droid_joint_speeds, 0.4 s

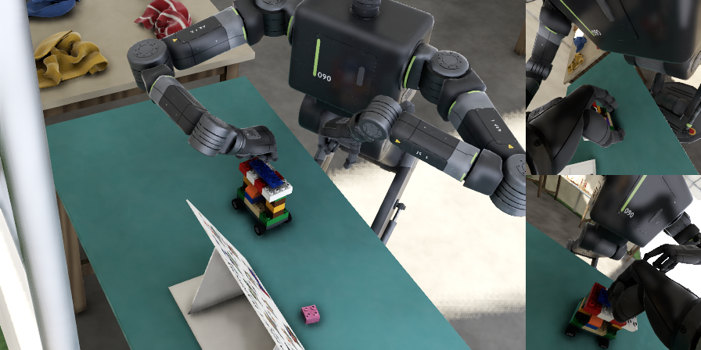R joints 77 34 -78 100 131 -96 -83, 299 -82 166, -29 5 -96, -86 43 28, 0, tips 23 46 81, 17 52 126, 6 44 74, -10 40 67, -22 39 63. L joints 87 52 -77 141 110 -65 -28, 220 82 203, 0 0 -100, 41 91 0, 44, tips 15 -17 124, 23 -76 126, 7 -77 125, -10 -40 66, -21 -40 59. Torso joints 259. Base. Camera 1445 511 1341, -65 -33 -69, -52 85 8

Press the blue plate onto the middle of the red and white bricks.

[-0.09, -0.01, -0.03, -0.04, -0.09, 0.02, -0.07, 1.00, -0.002, -0.004, 0.000, 0.000, -0.003, -0.001, 0.000, 0.000, 0.000, 0.000, 0.000, 0.000, -0.001, 0.001, -0.002, 0.00, 0.00, 0.00, 0.00, 0.00, 0.00, 0.00, 0.54, 0.000, 0.000, 0.000, 0.000, 0.000, 0.000, 0.000, 0.000, 0.000, 0.000, 0.000, 0.000, 0.000, 0.000, 0.000, 0.000, 0.000, 0.000, 0.000]
